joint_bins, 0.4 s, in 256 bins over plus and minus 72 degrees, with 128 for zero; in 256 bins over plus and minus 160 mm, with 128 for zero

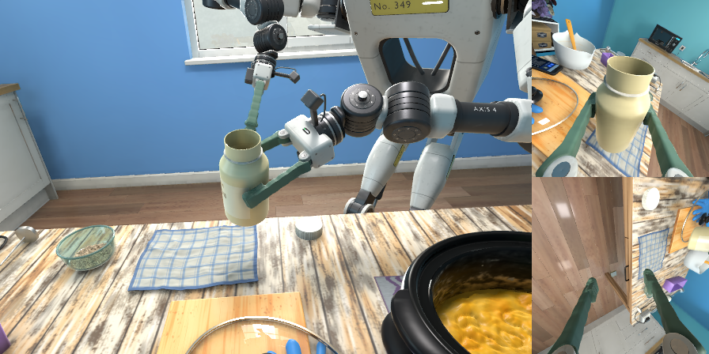R joints 133 46 -110 133 -64 -31 -144, 549 -234 959, 52 14 -85, 57 69 46, 90. L joints 79 20 -57 86 -10 -39 -108, 819 27 979, 84 -41 -36, -34 -91 25, 83. Torso joints 422. Camera 1137 413 1234, -62 -64 -45, -69 72 -5

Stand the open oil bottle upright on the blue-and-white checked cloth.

128 128 128 128 128 128 128 186 134 109 107 97 151 143 104 151 128
